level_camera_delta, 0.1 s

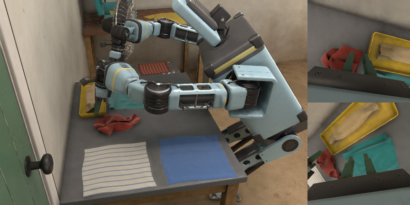R -215 664 1342, -21 95 -21, 13 24 96, 28. L -272 726 1118, -30 95 -7, -17 1 98, 26. Base. Camera 1554, -1 53 85, 100 2 0

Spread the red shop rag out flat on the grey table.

R500500500 L499508500500500500500 B500500500
